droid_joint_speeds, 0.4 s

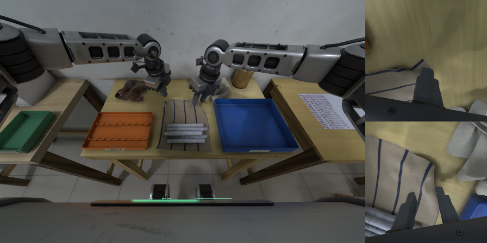R joints 83 27 -96 86 90 -73 27, 483 -71 46, 0 16 -99, 52 -84 -14, 33. L joints 90 23 -105 78 -87 67 119, 526 82 50, 9 -11 -99, 90 -43 12, 0. Torso joints 330. Base. Head 0 56. Camera 111 0 441, 56 0 -83, 0 -100 0

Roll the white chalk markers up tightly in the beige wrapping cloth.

[-0.02, -0.21, -0.13, -0.15, -0.15, -0.11, 0.11, 0.70, 0.00, 0.00, 0.00, 0.00, 0.00, 0.00, 0.00, 1.00, 0.000, 0.000, 0.000, 0.000, 0.00, 0.00]
